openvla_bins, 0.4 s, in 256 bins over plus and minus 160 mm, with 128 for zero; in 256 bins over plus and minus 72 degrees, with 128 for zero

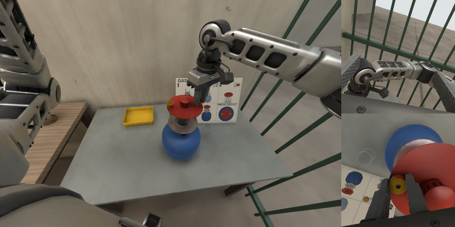R 111 -49 434, 0 71 70, -83 39 -40, 23. L 2 -201 128, 97 -12 22, 25 65 -72, 110. Base. Head 17 45. Camera 610, 0 -71 -71

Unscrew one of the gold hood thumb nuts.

128 128 128 128 151 151 77 128 128 128 128 128 128 255 128 128 128 128 128
